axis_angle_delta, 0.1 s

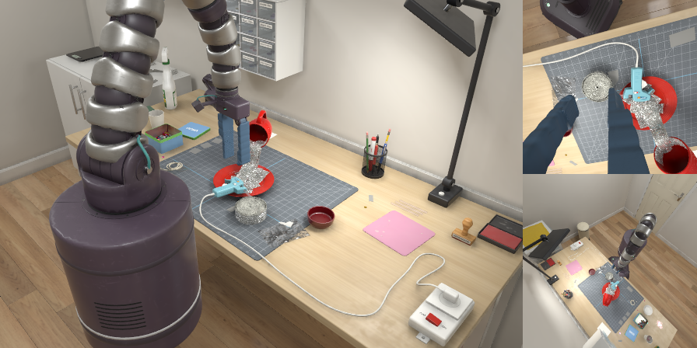R 404 -205 971, -2 0 -100, 76 65 -1, 55. Camera -802 -296 1665, 84 0 -54, -1 -100 -1

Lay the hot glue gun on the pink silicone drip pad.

position: 3.7 3.3 -2.7; rotation: -0.02 -0.21 -0.98 5.1; gripper: 5.2
